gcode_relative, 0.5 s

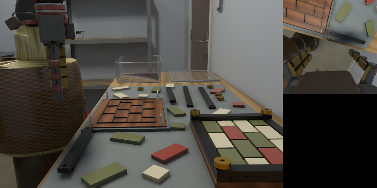R 116 -502 124, 0 0 -100, 0 -100 0, 132. Camera 140 -1132 268, 26 93 -24, 96 -28 -3

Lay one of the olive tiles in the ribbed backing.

G91 G1 X24.7 Y-11.6 Z-4.4 A-0.1 B-0.1 C-6.0 S91.9
